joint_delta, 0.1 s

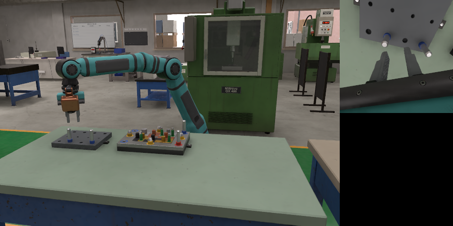R joints 29 23 68 0 89 -66, 785 -400 981, 0 0 -100, -61 80 0, 31. Camera 1772 459 1331, -90 -36 -26, -37 93 -1

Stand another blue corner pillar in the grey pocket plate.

R513517516498466486500
